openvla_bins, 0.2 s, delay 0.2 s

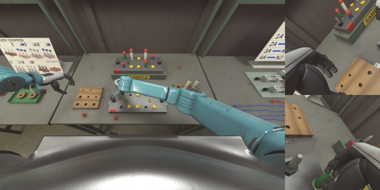R -145 -27 651, -2 48 87, -50 -77 41, 13, tips 15 31 124, 24 59 125, 6 59 124. L -420 -41 536, 0 50 87, -23 84 -49, 45, tips 15 -16 124, 24 -77 125, 7 -77 125. Base. Head 0 60. Camera 636, 0 -50 -86

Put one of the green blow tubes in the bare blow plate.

128 127 128 128 128 128 46 129 126 128 128 131 128 128 130 128 128 128 128 128 128 128 119 128 128 128 128 128 128 128 128 128 128 128 128 128 128
